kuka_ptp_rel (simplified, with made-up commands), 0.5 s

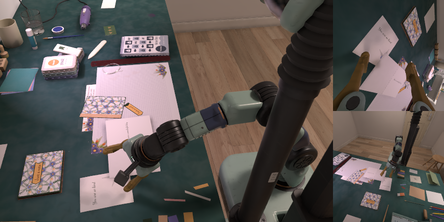R joints -99 25 83 -32 44 -9, 75 440 71, 29 55 -78, 72 42 56, 90. Torso joints 486. Camera -375 371 695, 71 -8 -70, -12 -99 -1

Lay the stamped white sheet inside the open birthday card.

PTP_REL {A1 3.36, A2 5.17, A3 -7.76, A4 15.99, A5 -3.16, A6 1.68}
GRIP(100.0)
